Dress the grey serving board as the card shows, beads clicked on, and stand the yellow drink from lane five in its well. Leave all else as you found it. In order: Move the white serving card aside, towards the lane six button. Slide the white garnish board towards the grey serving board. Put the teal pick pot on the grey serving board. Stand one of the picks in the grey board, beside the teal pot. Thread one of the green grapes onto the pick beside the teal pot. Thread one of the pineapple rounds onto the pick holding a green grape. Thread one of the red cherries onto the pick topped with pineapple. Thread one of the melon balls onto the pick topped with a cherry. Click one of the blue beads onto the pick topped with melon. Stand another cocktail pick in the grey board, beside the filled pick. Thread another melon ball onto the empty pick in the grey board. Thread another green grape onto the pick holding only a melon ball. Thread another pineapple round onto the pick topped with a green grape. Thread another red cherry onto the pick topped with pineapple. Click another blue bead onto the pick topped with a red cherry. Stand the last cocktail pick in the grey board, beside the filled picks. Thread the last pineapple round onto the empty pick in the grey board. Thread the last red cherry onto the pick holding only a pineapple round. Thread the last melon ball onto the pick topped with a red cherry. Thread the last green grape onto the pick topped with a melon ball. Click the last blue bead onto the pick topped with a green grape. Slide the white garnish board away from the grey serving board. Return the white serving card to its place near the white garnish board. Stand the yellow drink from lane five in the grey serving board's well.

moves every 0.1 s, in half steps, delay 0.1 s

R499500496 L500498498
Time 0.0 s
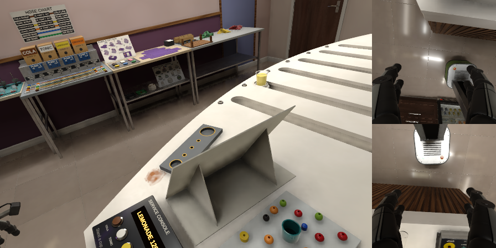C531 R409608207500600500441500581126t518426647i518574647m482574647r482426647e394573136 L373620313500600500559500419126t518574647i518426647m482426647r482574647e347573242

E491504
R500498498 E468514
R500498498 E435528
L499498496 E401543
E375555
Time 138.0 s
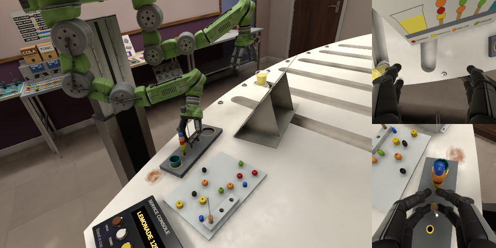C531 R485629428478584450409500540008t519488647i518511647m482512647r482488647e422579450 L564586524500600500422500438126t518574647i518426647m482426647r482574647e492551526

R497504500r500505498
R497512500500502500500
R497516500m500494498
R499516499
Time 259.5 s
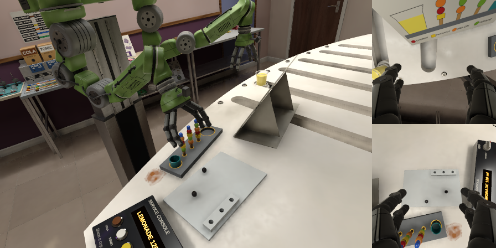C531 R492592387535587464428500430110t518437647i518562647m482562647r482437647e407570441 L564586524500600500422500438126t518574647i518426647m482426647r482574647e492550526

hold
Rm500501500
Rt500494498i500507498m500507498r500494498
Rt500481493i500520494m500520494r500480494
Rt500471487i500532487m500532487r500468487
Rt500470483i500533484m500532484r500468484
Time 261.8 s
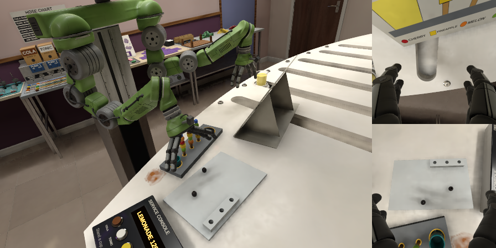C531 R492618387535587464428500430126t518400627i518600630m482603628r482398629e408599441 L564612524500600500422500438126t518574647i518426647m482426647r482574647e492578526

R497546500e501548499 L497546500e501546499
R499542499e501546499 L497544500e500546500
R499536499e504542498 L497534500e503538500
R497524500e504532498 L497522500e503526500
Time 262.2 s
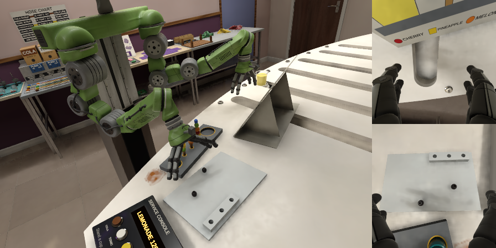C531 R492628387535587464428500430126t518400627i518600630m482603628r482398629e408609441 L564622524500600500422500438126t518574647i518426647m482426647r482574647e492587526

hold
hold
hold
hold
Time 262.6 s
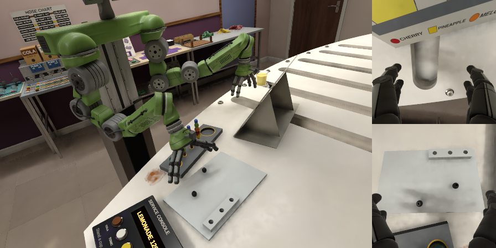C531 R492629387535587464428500430126t518400627i518600630m482603628r482398629e409610441 L564623524500600500422500438126t518574647i518426647m482426647r482574647e492588526

hold
R505510491500506500500t500502502i500499501m500496503r500503502
R512520484500514500500t500503503i500496503r500504503
R516532482500516500500t500502502i500499501m500498502r500502502
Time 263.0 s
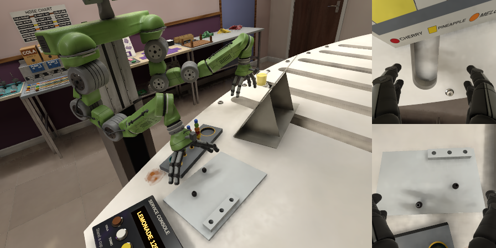C531 R493632385533587463425500434126t518401629i518599631m482600630r482401631e410611440 L564623524500600500422500438126t518574647i518426647m482426647r482574647e492588526

R514540485499512499500t500502502i500496503m500498502r500503503
R507544490499508499500t500500499i500501499m500499500r500500499
R501544496r500500499
R499536499t500499499
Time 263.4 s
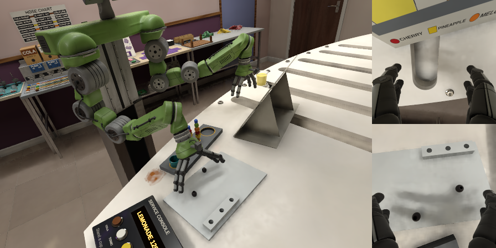C531 R495640383530587460421500439126t518403629i518598632m482598632r482402632e411614440 L564624524500600500422500438126t518574647i518426647m482426647r482574647e492588526

R497526500
R497518500
R497524500r500498499
R497524500
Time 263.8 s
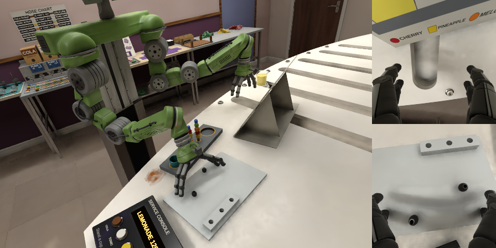C531 R495643383531586460421500439126t518402629i518599631m482599631r482402631e411615440 L564623524500600500422500438126t518574647i518426647m482426647r482574647e492588526

Rm500501500
hold
hold
R501520493m500499501
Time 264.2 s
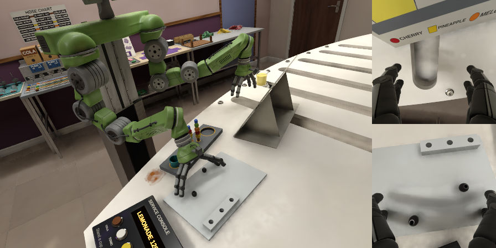C531 R495643383531586460421500439126t518402629i518599631m482601630r482400630e411615440 L564623524500600500422500438126t518574647i518426647m482426647r482574647e492589526

R506520484m500498501
R513520474500502500500m500497502r500502501
R521518465m500496503r500503502
R531520452500504500500m500495503 L501500496
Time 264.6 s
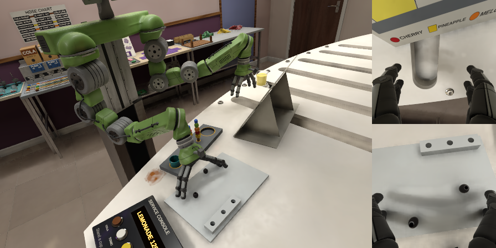C531 R498643380531586460421500439126t518402629i518599631m482602629r482399629e413615438 L563623525500600500422500438126t518574647i518426647m482426647r482574647e492589526

R537520442500506500500r500503502
R541520435500506500500r500504502
R541520435500506500500m500494503r500505503
R541520435
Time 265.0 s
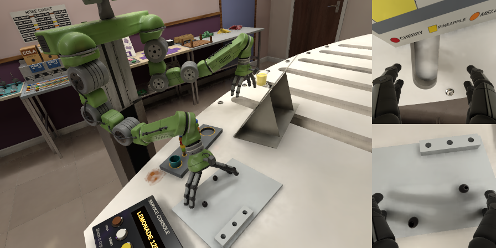C531 R505643369529587460419500442126t518402629i518599631m482601630r482399629e423612432 L564623525500600500422500438126t518574647i518426647m482426647r482574647e492589526

R543522436499504499500m500494503r500505503
R541522435499506499500m500494503
R541522435499506499500r500506504
R541522435499506499500m500494503r500507504
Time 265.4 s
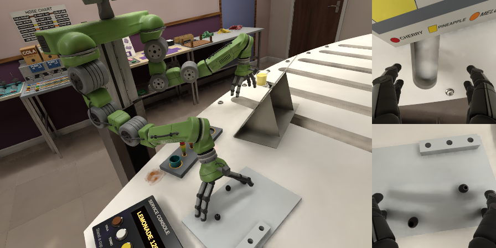C531 R516643355527587458416500445126t518402629i518599631m482600630r482399629e436607422 L564623525500600500422500438126t518574647i518426647m482426647r482574647e492589526

R541522435
R540524436500504500500
R539524438500506500500m500494503r500508504
R537524439499506499500r500508504
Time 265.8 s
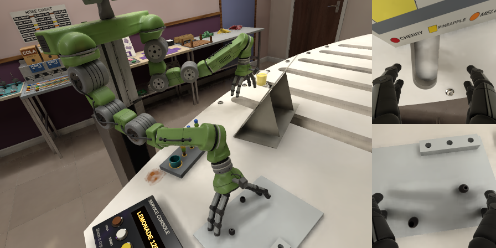C531 R525643343525587458414500448126t518402629i518599631m482599630r482400630e446599413 L564623525500600500422500438126t518574647i518426647m482426647r482574647e492589526

R535524445499504499500r500508505
R525526455499504499500m500494503
R520526464
R516526468500502500500
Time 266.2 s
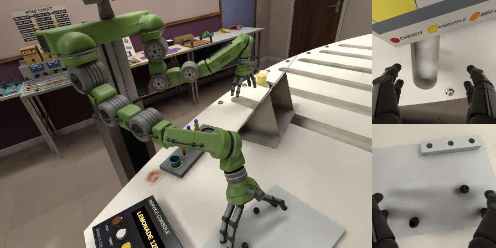C531 R531643334525587457413500451126t518402629i518599631m482599631r482401631e453591406 L564623525500600500422500438126t518574647i518426647m482426647r482574647e492589526

R514526470500502500500
R508526480r500507504
hold
R496526496
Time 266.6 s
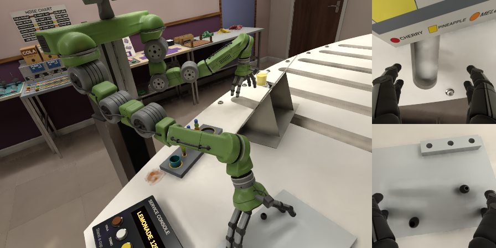C531 R534643331524587456412500452126t518402629i518599631m482599631r482401631e457586403 L564623525500600500422500438126t518574647i518426647m482426647r482574647e492589526

hold
hold
R496520496 L498492496
R496506496e497492503 L498480496e500482500
R496490496m500494503e497476503 L500466497e500466500
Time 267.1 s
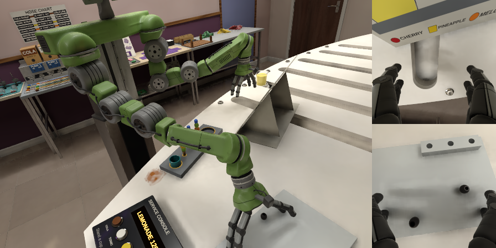C531 R534643331524587457413500452126t518402629i518599631m482597632r482403632e457585403 L564622524500600500422500438126t518574647i518426647m482426647r482574647e492587526

R494470497m500496502e497462503 L499452499e501454501
R494448500m500500501r500502501e497456503 L496442502e503446500
R494436503m500505498r500496498e499450501 L494440503e503444500
R494440503m500505497r500494497e501448499 L494444503e503446500
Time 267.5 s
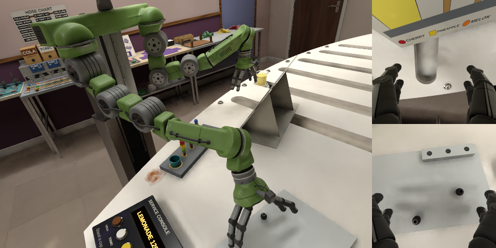C531 R534634330524587456412500452126t518402629i518599631m482595634r482407634e456576403 L564611524500600500422500438126t518574647i518426647m482426647r482574647e492576526

R494450503m500504497e504448498 L496450502e504450498
R497454500e504448498 L499454499e504454498
R499452499e504448498 L499452499e504454498
R497454500e504452498 L499452499e504456498
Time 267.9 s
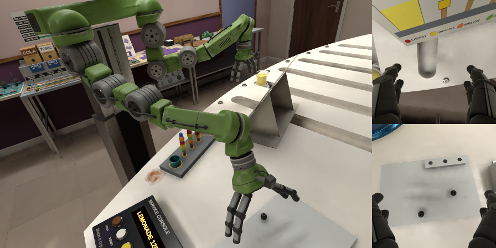C531 R534625330524587456413500452126t518402629i518599631m482598631r482401631e456569403 L564602524500600500422500438126t518574647i518426647m482426647r482574647e492568526

R497452500e501452499 L497452500e503456500
R496458502e503454500 L496458502e503460500
R496458502e504454498 L496458502e503460500
R496460502e504456498 L496462502e504462498
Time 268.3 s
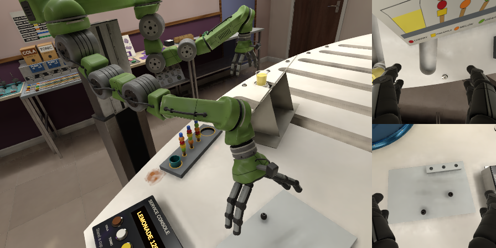C531 R534616330524587456412500452126t518402629i518599631m482598631r482401631e456559403 L564593524500600500422500438126t518574647i518426647m482426647r482574647e492559526

R496468502e504460498 L497470500e504470498
R496482502e504472498 L497482500e501482499
Le503492497
hold
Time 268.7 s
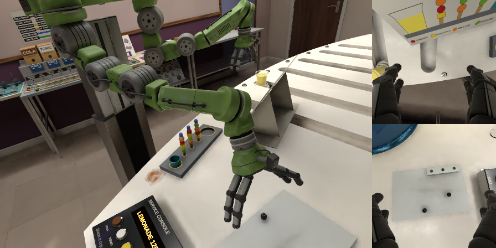C531 R534611330524587456413500452126t518402629i518599631m482598631r482401631e456552403 L564588524500600500422500438126t518574647i518426647m482426647r482574647e491553526

R497498500
hold
L497498500
Rt500502502i500498502m500499501r500501501
Rt500507507i500492506m500493506r500508506
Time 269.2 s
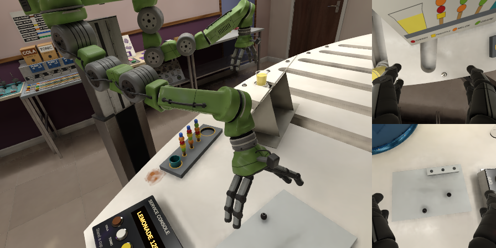C531 R534611330524587456413500452126t518402629i518599631m482598631r482401631e456552403 L564588524500600500422500438126t518574647i518426647m482426647r482574647e491553526

Rt500516512i500483511m500484511r500516511
Rt500520514i500479513m500479513r500522513
Rt500517511i500482511m500482511r500518511
Ri500489506m500489506r500511506
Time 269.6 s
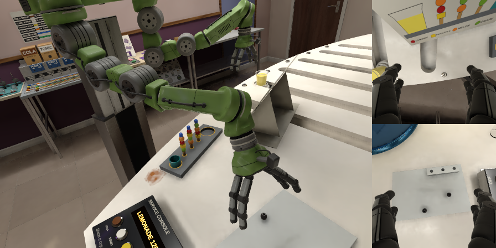C531 R534611330524587456413500452126t518422644i518579644m482579644r482421644e456552403 L564588524500600500422500438126t518574647i518426647m482426647r482574647e491553526

hold
hold
hold
Rr500501500 B500503500
B501510500
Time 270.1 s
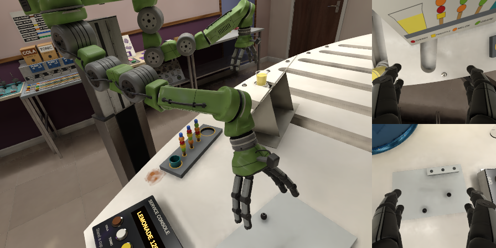C531 R534611330524587456413500452126t518426647i518574646m482574647r482425646e456552403 L564588524500600500422500438126t518574647i518426647m482426647r482574647e491553526

B502521499
B503533499
B503543500
B504550500
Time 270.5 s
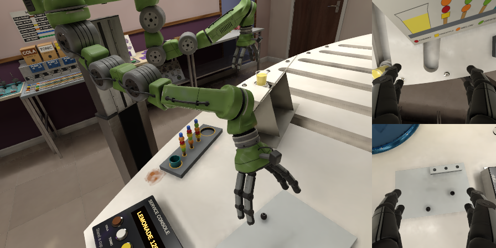C531 R537611334524587457412501452126t518426647i518574646m482574647r482426647e461552409 L568587528501600501422501438126t518574647i518426647m482426647r482574647e497553532

B505555500
B505558499
B505559499
B505557499
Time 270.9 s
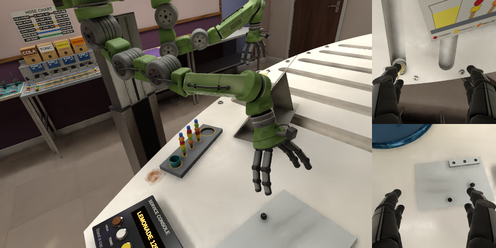C531 R553611353524587456412500452126t518426647i518574646m482574647r482426646e475552426 L584588547500600500422500438126t518574647i518426647m482426647r482574647e511553549

B505554500
B504549500
B503542500
B503532499
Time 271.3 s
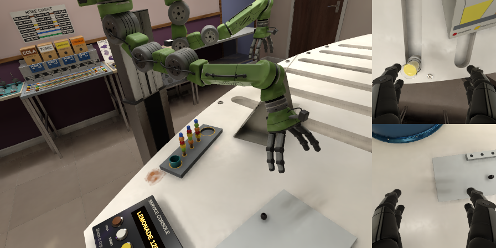C531 R569611372524587456412500452126t518426647i518574646m482574647r482426646e492552446 L600588565500600500421500438126t518574647i518426647m482426647r482574647e528552569

B502521500
B501510500
hold
hold
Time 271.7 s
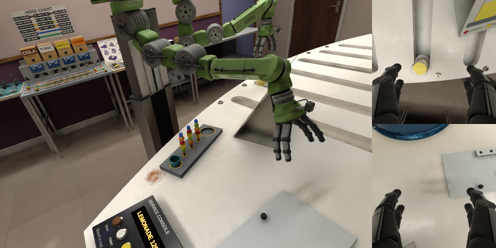C531 R574611378524587456412500452126t518426647i518574646m482574647r482426646e496552450 L605588572500600500421500438126t518574647i518426647m482426647r482574647e531552573

hold
hold
hold
hold
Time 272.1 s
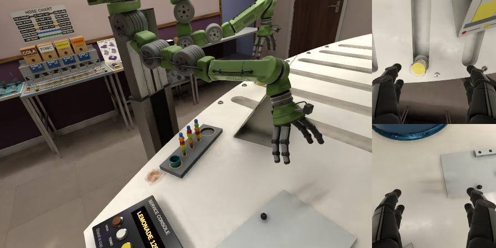C531 R572611376524587456412500452126t518426647i518574646m482574647r482426646e496552450 L604587570500600500421500438126t518574647i518426647m482426647r482574647e532553573

hold
hold
hold
hold
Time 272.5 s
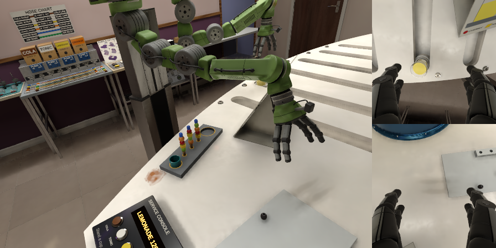C531 R573611377524587456412500452126t518426647i518574646m482574647r482426646e496552451 L605588571500600500421500438126t518574647i518426647m482426647r482574647e532553573

R499480513501504499500t500505500i500495500m500495500r500505500
R503460530504508496500t500510500i500489500m500489500r500510500
R508436545504514493500t500511500i500488500m500488500r500512500
R508422553505516491500t500510500i500489500m500489500r500511500
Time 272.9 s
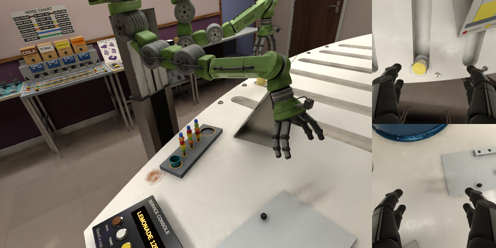C531 R574606380524587457411503455117t518433647i518566647m482566647r482434647e495552453 L604588571500600500421500438126t518574647i518426647m482426647r482574647e532553573

R511412559507518490500t500507500i500488500m500489500r500511500
R510410560509520490500t500506500i500488500m500489500r500511500
R510408560509520490500t500505500i500488500m500489500r500511500
R513408563509520490500t500506500i500488500m500489500r500511500
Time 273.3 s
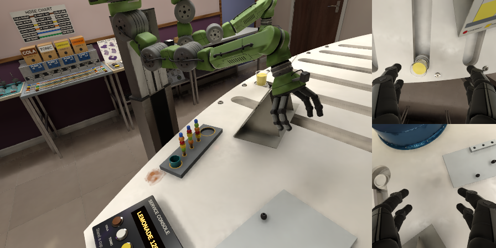C531 R576588392525587458406512468093t518443647i518552647m482553647r482447647e496548459 L604588571500600500421500438126t518574647i518426647m482426647r482574647e532553573

R513420569508522491500t500507500i500488500m500489500r500512500
R515432573510522492500t500508500i500488500m500489500r500512500
R513454572514522497500t500509500i500490500m500488500r500512500
R514470567518524501500t500509500i500495500m500495500r500505500
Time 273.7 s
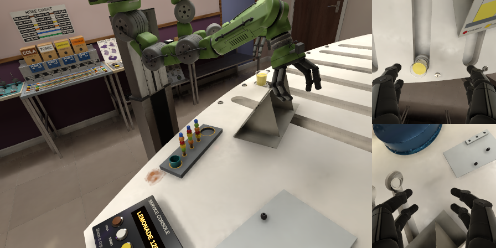C531 R579574405525588459404519481074t518450647i518540647m482542647r482459647e498544464 L604588571500600500421500438126t518574647i518426647m482426647r482574647e532553573

R513488566521524503500t500509500i500496500m500495500r500505500
R514494567520524502500t500509500m500497500
R513500572520524502500t500501499i500496499m500495499r500505499
R513500572520524502500t500506499i500489498m500488498r500512498
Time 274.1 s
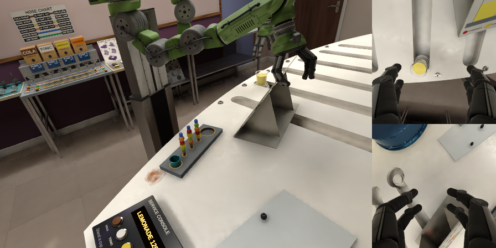C531 R583571419518593467402519500057t518462647i518534647m482535647r482466647e503537467 L604588571500600500421500438126t518574647i518426647m482426647r482574647e532553573

R512500573521524503500t500504500i500500501m500499500r500499500
R512500570521524503500t500507499i500494499m500494499r500505499
R513500572520522502500t500501500i500505501m500505501r500494501
R513500572520522502500i500504500
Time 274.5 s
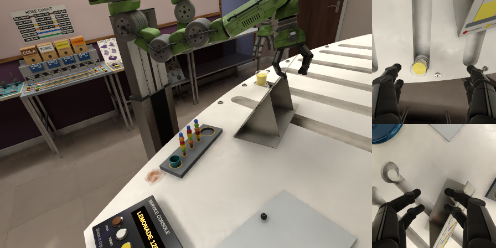C531 R586571436511597479404515523044t518468646i518528646m482528646r482472646e509531472 L604588571500600500421500438126t518574647i518426647m482426647r482574647e532553573

R513500572520524502500
R512500570521524500500
R512502570521524500500
R512500570520524502500m500501500
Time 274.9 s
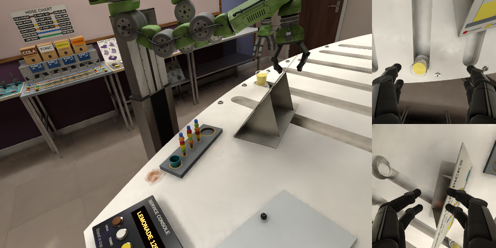C531 R590572451507599492409510540050t518467646i518533646m482532647r482467647e513528475 L604588571500600500421500438126t518574647i518426647m482426647r482574647e532553573

R510500569520522502500
R510500563518520501500
R506502549516516501500
R503498535510512501500
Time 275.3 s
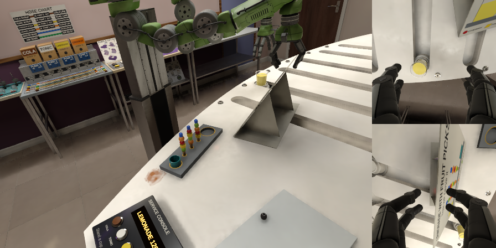C531 R593572465505600504416502555050t518467646i518533646m482533647r482467647e516526478 L604588571500600500421500438126t518574647i518426647m482426647r482574647e532553573

R498498517506506500500
hold
R494500500
hold
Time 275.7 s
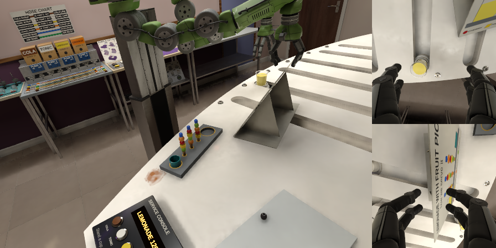C531 R594572469505600507419500558050t518467646i518533646m482533647r482467647e516526479 L604588571500600500421500438126t518574647i518426647m482426647r482574647e532553573

R494502500t500502500i500497500m500497500r500503500
R493514502t500505500i500495500m500495500r500505500
R492528503m500495500r500505500
R490540505t500505500i500495500m500495500r500505500
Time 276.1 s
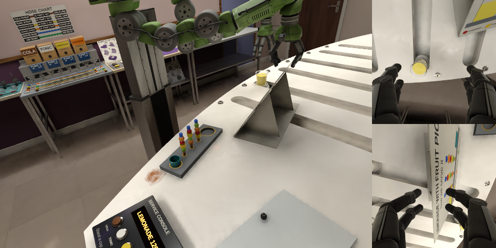C531 R594574469505600507419500558044t518470646i518530647m482530647r482470647e516529479 L604588571500600500421500438126t518574647i518426647m482426647r482574647e532553573

R490544505t500505500i500495500m500495500r500505500
R490538505t500505500i500495500m500495500r500505500
R492528503t500505500i500495500m500495500r500505500
R493514502t500505500i500495500m500495500r500505500
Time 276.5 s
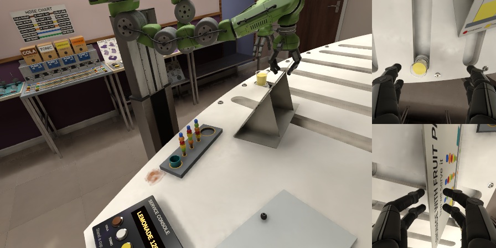C531 R593583470505600507419500558033t518476646i518524646m482524647r482476647e515536480 L604588571500600500421500438126t518574647i518426647m482426647r482574647e532552573

Rt500505500i500495500m500495500r500505500
Rt500505500i500495500m500495500r500505500
Rt500505500i500495500m500495500r500505500
Rt500505500i500495500m500495500r500505500
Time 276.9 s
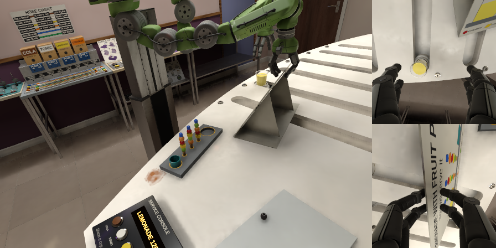C531 R593584470505600507419500558023t518481646i518519646m482519647r482481647e514536480 L604588571500600500421500438126t518574647i518426647m482426647r482574647e532553573

Rt500505500i500495500m500495500r500505500
Rt500505500i500495500m500495500r500505500
Rt500505500i500495500m500494500r500505500
Rt500505500i500495500m500494500r500505500
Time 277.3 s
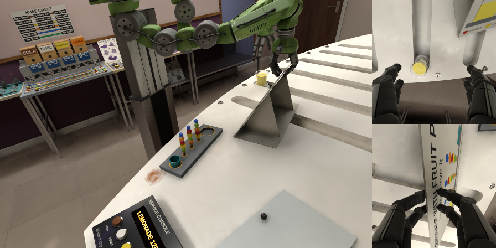C531 R593584470505600507419500558009t518488646i518513647m482513647r482487647e514536480 L604588571500600500421500438126t518574647i518426647m482426647r482574647e532553573

Rt500505500i500495500m500494500r500505500
Rt500499500i500499500m500494500r500505500
Rt500503499i500495498m500495498r500504498
Rt500509496i500487494m500487494r500512494
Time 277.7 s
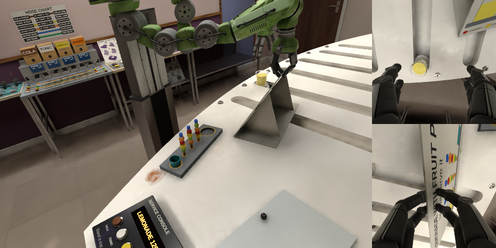C531 R593584470505600507418500558004t518491647i518510647m482508647r482490647e514536480 L604588571500600500421500438126t518574647i518426647m482426647r482574647e532553573

R493498502t500515493i500480490m500481489r500519489
R482490511t500515492i500479489m500479488r500522488
R468482520t500514493r500521489
R452474529i500480490
R442468537
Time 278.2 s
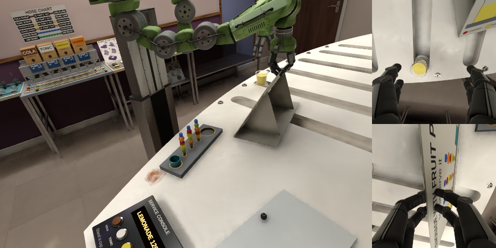C531 R589582473505600507419500558000t518493646i518508646m482507646r482492646e510540482 L605588571500600500421500438126t518574647i518426647m482426647r482574647e532552573

R435468541
R437470542
R438474541
R444472535
